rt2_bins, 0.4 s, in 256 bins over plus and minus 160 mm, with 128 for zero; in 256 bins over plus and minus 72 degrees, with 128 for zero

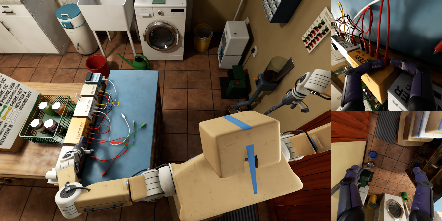R 228 -437 266, 0 0 -100, 0 100 0, 126, tips 0 -74 146, 0 74 147. L 401 657 54, 67 -6 -74, -72 19 -67, 12, tips 0 15 129, 0 -14 130. Base. Camera -54 227 1077, 47 -9 -88, -24 -97 -3

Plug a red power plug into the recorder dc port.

0 128 127 128 128 128 128 0 128 128 128 128 128 128 91 105 146 143 161 121 212 128 129 128 128 126 129 128 128 128
